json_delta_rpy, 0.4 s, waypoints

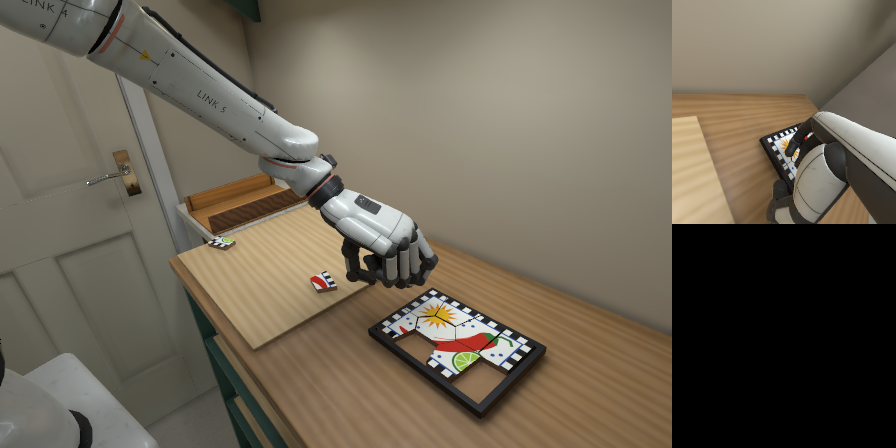R 579 -195 57, 1 -5 -100, 29 -96 5, 27, tips 23 32 155, 24 100 157, 9 62 105, -14 57 93, -30 55 85. Base. Camera 114 -495 455, 68 59 -44, 61 -78 -11

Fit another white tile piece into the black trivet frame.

{"arm": {"position": {"x": -2.4, "y": 113.8, "z": -4.4}, "rotation": {"roll": 1.0, "pitch": 0.3, "yaw": 29.6}, "grip": 0.21, "thumb": {"thumb_x": 0.0, "thumb_y": 0.1, "thumb_z": 0.0}, "index": {"index_x": 0.1, "index_y": -0.5, "index_z": 0.0}, "middle": {"middle_x": 0.0, "middle_y": 0.2, "middle_z": -0.1}, "ring": {"ring_x": -0.1, "ring_y": 0.0, "ring_z": 0.1}, "little": {"little_x": 0.3, "little_y": 0.2, "little_z": -0.3}}, "base": {"forward": -0.4, "left": -0.5, "turn_left": 0.0}}
